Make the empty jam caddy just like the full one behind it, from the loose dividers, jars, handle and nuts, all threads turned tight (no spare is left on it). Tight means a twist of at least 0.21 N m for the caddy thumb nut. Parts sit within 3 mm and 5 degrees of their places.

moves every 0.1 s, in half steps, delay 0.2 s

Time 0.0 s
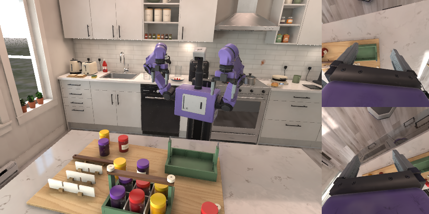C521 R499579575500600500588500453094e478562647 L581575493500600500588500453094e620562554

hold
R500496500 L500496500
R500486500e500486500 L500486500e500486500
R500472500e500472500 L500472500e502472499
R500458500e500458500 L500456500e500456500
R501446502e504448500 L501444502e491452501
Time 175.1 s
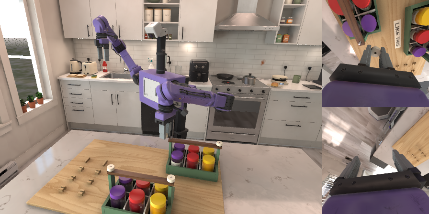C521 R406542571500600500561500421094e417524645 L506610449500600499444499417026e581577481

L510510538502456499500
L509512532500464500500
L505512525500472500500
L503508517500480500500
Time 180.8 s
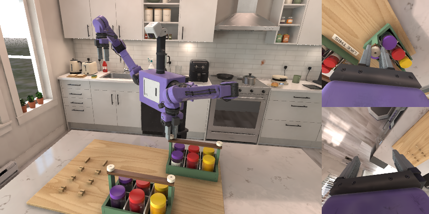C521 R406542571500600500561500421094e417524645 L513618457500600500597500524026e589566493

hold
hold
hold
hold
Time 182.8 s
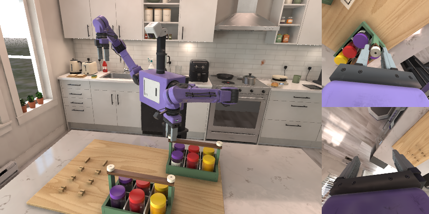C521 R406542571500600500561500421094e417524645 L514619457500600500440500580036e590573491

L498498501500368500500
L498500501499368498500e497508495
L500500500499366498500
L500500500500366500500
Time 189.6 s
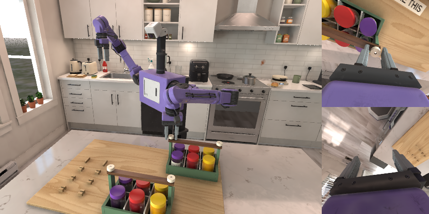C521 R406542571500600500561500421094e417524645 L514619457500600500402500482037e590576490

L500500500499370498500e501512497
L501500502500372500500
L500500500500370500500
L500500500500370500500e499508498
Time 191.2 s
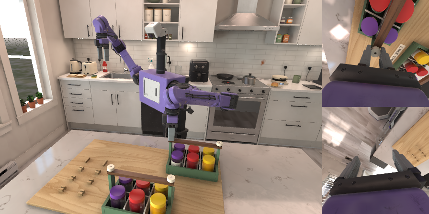C521 R406542571500600500561500421094e417524645 L514619456500600500480500402027e589579490

L501500502500630500500
L500500500500630500500
L500500500500630500500
L501498502500630500500e499486503
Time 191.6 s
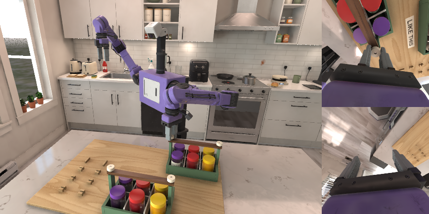C521 R406542571500600500561500421094e417524645 L514619456500600500415500447027e589577490

L501498502500630500500
L501498502500630500500
L501498502500632500500
L501498502500632500500e499486503
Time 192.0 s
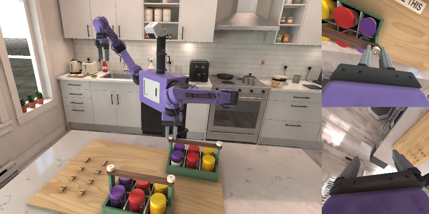C521 R406542571500600500561500421094e418524645 L514619456500600500403500524027e590575491

L501498502500630500500
L501498502500630500500
L501498502500630500500e500484504
L501498502500630500500
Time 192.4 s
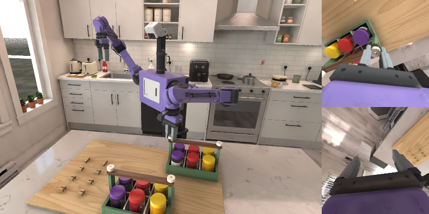C521 R406542571500600500561500421094e417524645 L514619456500600500451500587027e590573491

L500498500500630500500
L500498500500630500500e499486503
L501498502500630500500
L501498502500630500500
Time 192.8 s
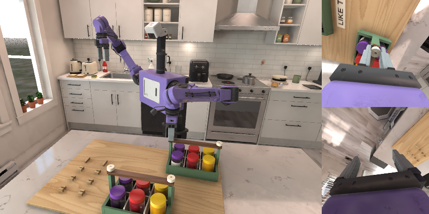C521 R406542571500600500561500421094e417524645 L514619456500600500529500596027e590570492

L501498502500630500500e501486506
L501498502500632500500
L501498502500632500500
L501498502500630500500e498484504
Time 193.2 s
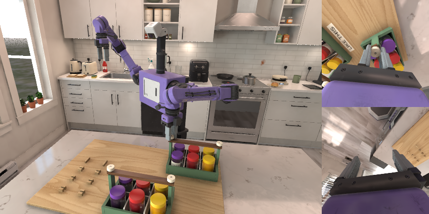C521 R406542571500600500561500421094e417524645 L514619456500600500589500545027e590568492

L500498500500622500500
L501498502500586500500
hold
hold
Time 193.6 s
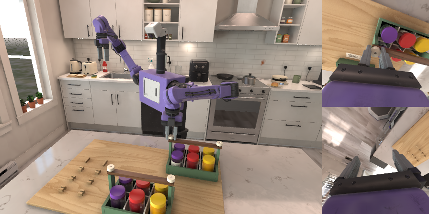C521 R406542571500600500561500421094e417524645 L514619456500600500597500474027e589566493

L501498502500502500500
hold
L500498500500492500510
L500498500500456500500
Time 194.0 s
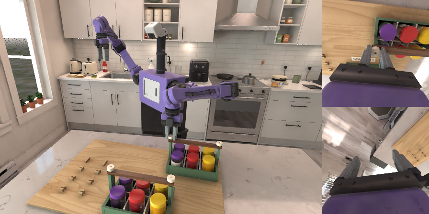C521 R406542571500600500561500421094e417524645 L514619456500600500595500469027e589566493

L500498500500414500500e501508497
L501500502500382500500
L500500500500372500500
L500500500500370500500e501510497
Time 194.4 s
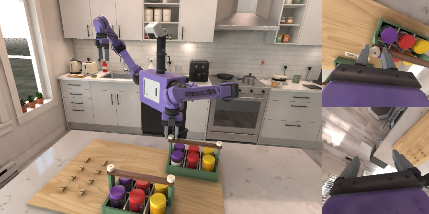C521 R406542571500600500561500421094e417524645 L514619457500600500599500511037e589567493

L500500500500370500500
L500500500500370500500
L500500500500370500500e501510497
L500500500500370500500
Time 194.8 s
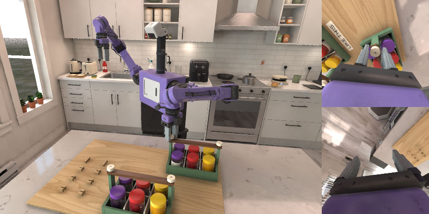C521 R406542571500600500561500421094e417524645 L514619457500600500561500579037e590569492

L500500500500370500500
L500500500500372500500
L500498500500372500500e502510499
L501500502500370500500
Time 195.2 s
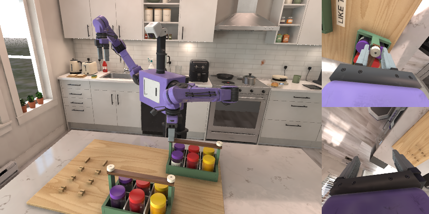C521 R406542571500600500561500421094e417524645 L514619456500600500485500599037e590572491

L501500502500370500500
L498500501500370500500
L500500500500370500500e498510497
L500500500499370498500
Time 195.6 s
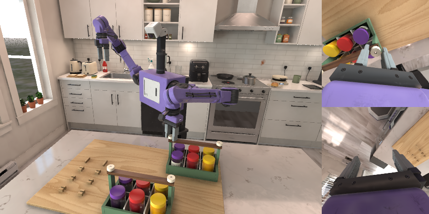C521 R406542571500600500561500421094e417524645 L514619457500600500419500558037e590574491

L500500500499370498500
L498500501500372500500
L500498500500372500500e499506498
L500500500500370500500
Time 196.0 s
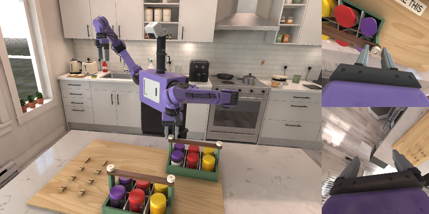C521 R406542571500600500561500421094e417524645 L514619457500600500402500482037e590576490

L500500500502370499500
L500500500500370500500
L500500500500370500500
L500500500500370500500e499508498
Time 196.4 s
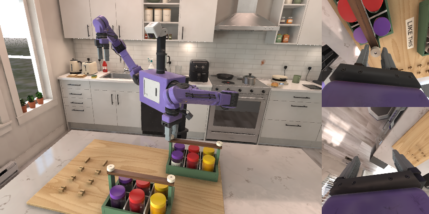C521 R406542571500600500561500421094e417524645 L514619456500600500445500416037e589578490

L500500500500370500500
L500500500500370500500
L500500500500378500500
L498500501500412500500
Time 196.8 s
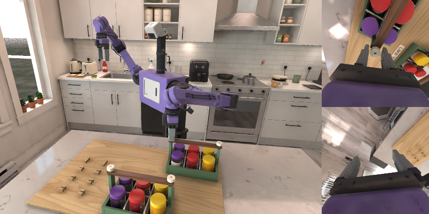C521 R406542571500600500561500421094e417524645 L514619456500600500522500403037e589580489

L500500500500460500480
L501498502500528500500
L501498502500584500500e499488503
L501498502500618500500
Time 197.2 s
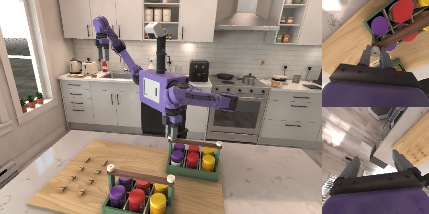C521 R406542571500600500561500421094e417524645 L514619456500600500552500415027e589581489

L501498502500628500500
L501498502500630500500
L501498502500630500500e499484503
L500498500500632500500
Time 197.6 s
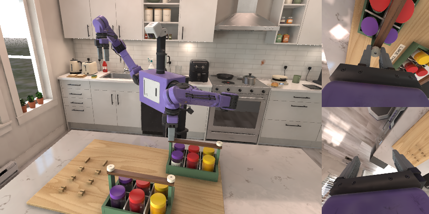C521 R406542571500600500561500421094e417524645 L514619456500600500480500402026e589579490

L500498500500632500500
L500498500500630500500
L501498502500630500500e503484505
L501498502500630500500
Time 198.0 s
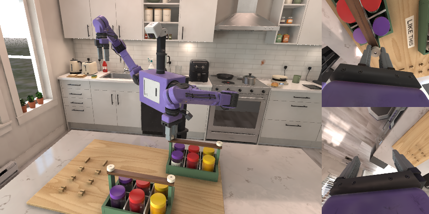C521 R406542571500600500561500421094e418524645 L514619456500600500415500447026e589577490

L501498502500632500500
L500498500500632500500
L500498500500630500500e498488501
L500498500500630500500
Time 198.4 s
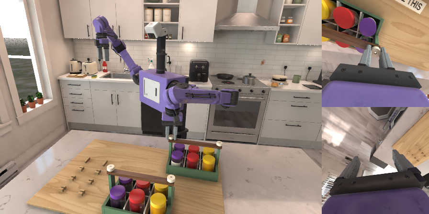C521 R406542571500600500561500421094e417524645 L514619456500600500403500525026e590575491

L500498500500630500500
L500498500500630500500e503484505
L500498500500630500500
L500498500500632500500
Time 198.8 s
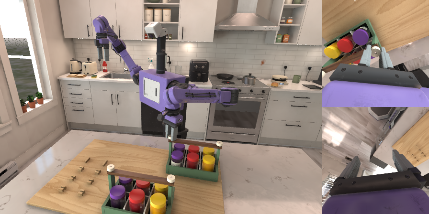C521 R406542571500600500561500421094e417524645 L514619456500600500451500587026e590573491

L500498500500632500500e499486503
L500498500500632500500
L501498502500630500500
L501498502500630500500e501484506
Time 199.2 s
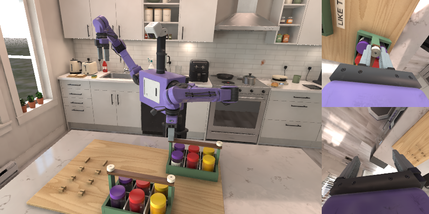C521 R406542571500600500561500421094e417524645 L514619456500600500530500595026e589570491

L500498500500630500500
L500498500500630500500
L500498500500630500500
L500498500500630500500e501484506
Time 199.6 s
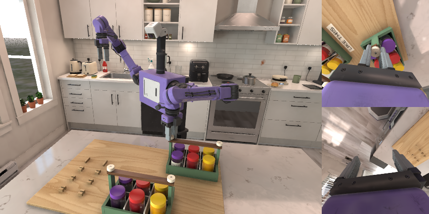C521 R406542571500600500561500421094e417524645 L514619456500600500590500545026e589568492

L501498502500624500500
L501498502500586500500
L501498502500544500500
hold
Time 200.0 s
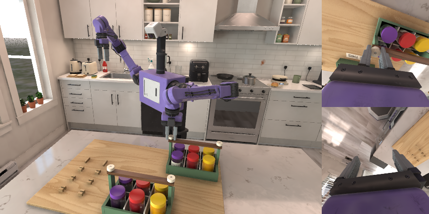C521 R406542571500600500561500421094e418524645 L514619456500600500596500473026e589566493

hold
hold
L500498500500456500510
L500498500500410500500e501506497
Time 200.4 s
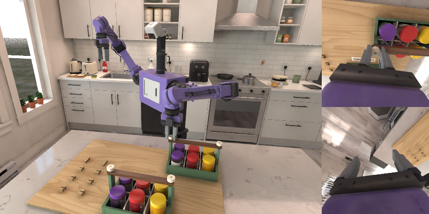C521 R406542571500600500561500421094e418524645 L514619456500600500595500468026e589566493

L501498502500378500500
L501500502500372500500
L500500500500372500500e503514498
L500500500500372500500
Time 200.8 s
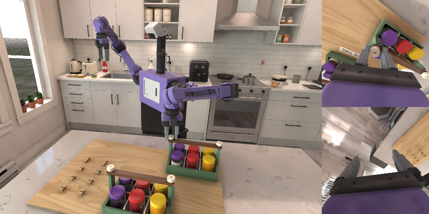C521 R406542571500600500561500421094e417524645 L514619457500600500596500529036e589567492

L500500500500372500500
L500500500498372501500e502512499
L500500500500370500500
L500500500500370500500e502508499
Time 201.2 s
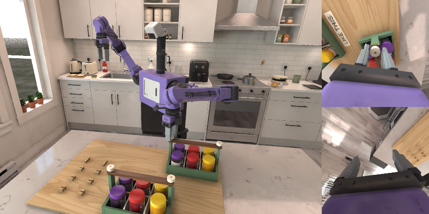C521 R406542571500600500561500421094e417524645 L514619456500600500546500589036e590570492

L500500500500370500500
L500498500499372498500
L500500500500372500500e502510499
L498500501500372500500
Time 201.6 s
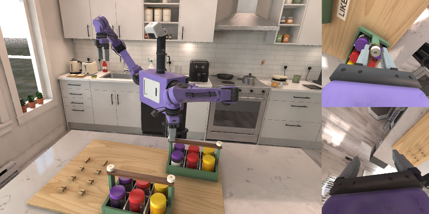C521 R406542571500600500561500421094e417524645 L514619456500600500468500595036e590572491

L500500500500372500500
L500500500499372498500
L500500500500370500500e499508498
L500500500500370500500
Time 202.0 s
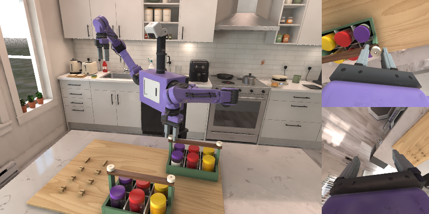C521 R406542571500600500561500421094e417524645 L514619456500600500410500543036e590574491

L501500502500370500500
L501498502500372500500
L498498501500372500500
L500500500502372499500e498508497
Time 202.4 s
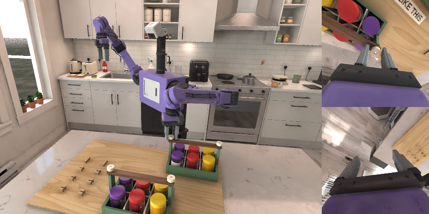C521 R406542571500600500561500421094e417524645 L514619457500600500406500465036e590576490

L500500500502372499500
L500500500500372500500
L500500500499372498500
L500500500500370500500e499506498
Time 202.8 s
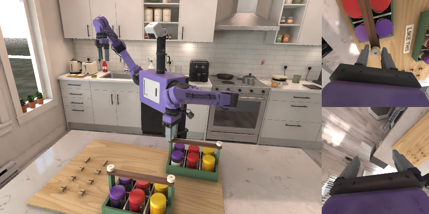C521 R406542571500600500561500421094e418524645 L514619456500600500459500409036e590578490

L500500500500370500500
L500500500500378500500
L498500501500412500500
L498500501500460500481
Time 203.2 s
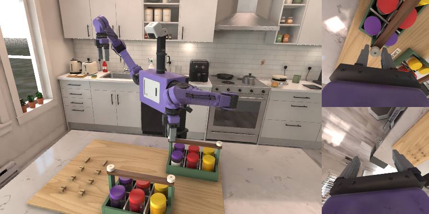C521 R406542571500600500561500421094e417524645 L514619456500600500536500407036e589580489

L500500500500524500500
L501500502500578500500
L501500502500610500500
L501500502500622500500e499486503
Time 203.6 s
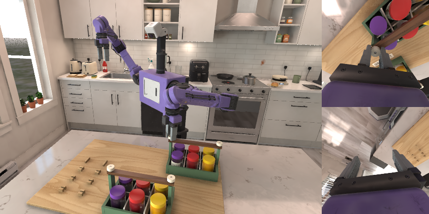C521 R406542571500600500561500421094e417524645 L514619456500600500536500407027e589580489

L501500502500624500500
L500500500500622500500
L500500500500622500500
L500500500500622500500e502486503
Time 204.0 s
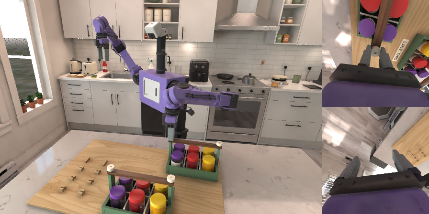C521 R406542571500600500561500421094e417524645 L514619456500600500462500407027e589578490

L500500500500622500500
L500500500500622500500
L500500500500624500500
L501500502500624500500e503486505
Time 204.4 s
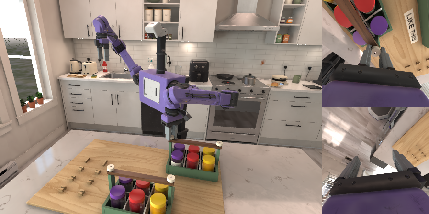C521 R406542571500600500561500421094e417524645 L514619456500600500409500459027e590576490

L501498502500622500500
L500498500500622500500
L500498500500622500500
L500498500500622500500e499484503
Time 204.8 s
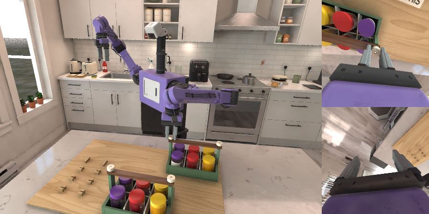C521 R406542571500600500561500421094e417524645 L514619456500600500406500533027e590574491

L500498500500622500500
L500498500500624500500
L500498500500624500500
L500498500500622500500
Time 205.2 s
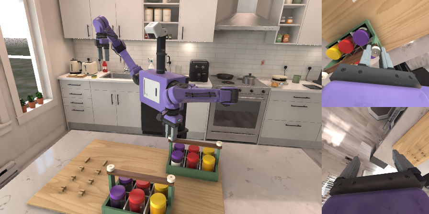C521 R406542571500600500561500421094e417524645 L514619456500600500454500589027e590572491

L500498500500612500500e503486505
L500498500500604500500
L500498500500598500500
L500498500500596500500
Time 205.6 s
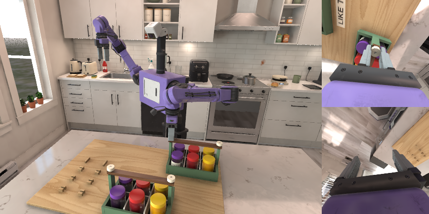C521 R406542571500600500561500421094e417524645 L514619456500600500523500597027e589570491

L501498502500596500500e500488504
L501498502500592500500
L500498500500566500500
hold
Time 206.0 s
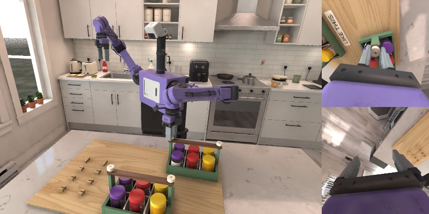C521 R406542571500600500561500421094e417524645 L514619456500600500572500569027e590568492

hold
hold
hold
L501500502500528500500
L501500502500552500500
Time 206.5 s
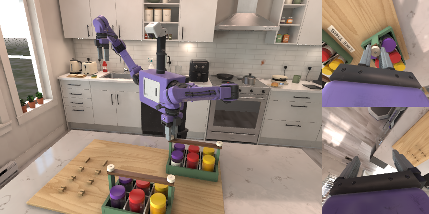C521 R406542571500600500561500421094e417524645 L514619456500600500581500559026e589568492

L501500502500572500500
L501500502500572500500e498486504
L501498502500552500500
hold
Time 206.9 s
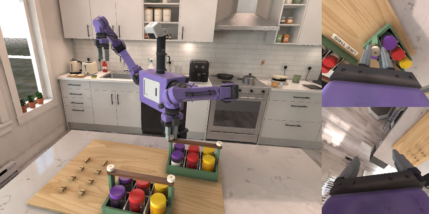C521 R406542571500600500561500421094e417524645 L514619456500600500594500533027e590567493

hold
hold
L501498502502528499500
L501498502502552499500
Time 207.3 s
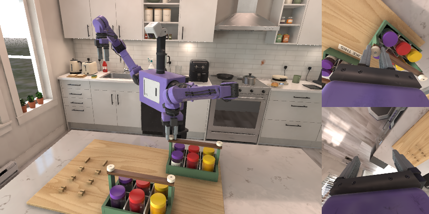C521 R406542571500600500561500421094e417524645 L514619456500600500599500517027e589566493

L501500502500570500500
L500500500500568500500
L501500502500550500500
L501500502500528500500
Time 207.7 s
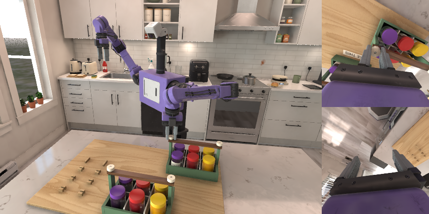C521 R406542571500600500561500421094e417524645 L514619456500600500599500488027e589566493

hold
hold
hold
L500500500500502500510
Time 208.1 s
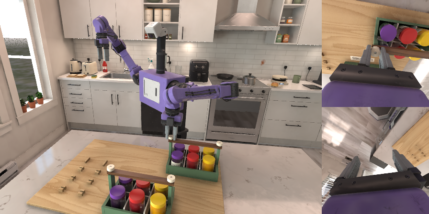C521 R406542571500600500561500421094e417524645 L514619457500600500596500472027e589566493

L500500500500502500509
hold
hold
L500486500500500500524
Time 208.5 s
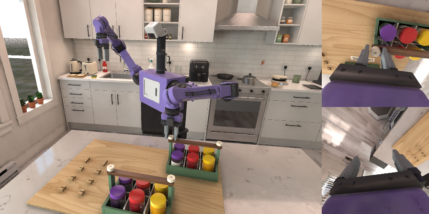C521 R406542571500600500561500421094e417524645 L514619457500600500596500472036e589566493

L500462500
L502432508500496500500e498486504
L505406520500490500500e501482509
L510394538500482500500e503476517
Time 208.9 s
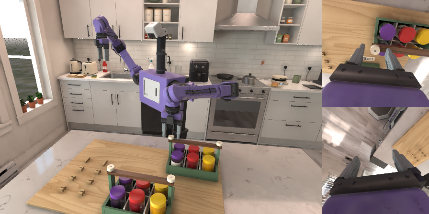C521 R406542571500600500561500421094e417524645 L514613457500600500596500472060e589565493

L513392555500474500500e508494514
L514406561502472499500e505522497
L513424555502474499500e496542477
L510446541502480499500e492546470
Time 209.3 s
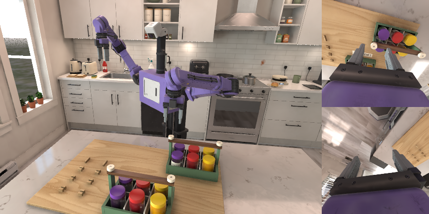C521 R406542571500600500561500421094e417524645 L516595465500600499599500485060e590564495

L506464527502486499500e489532474
L503480517502490499500e492522482
L501490509e494508490
L500496504500498500500
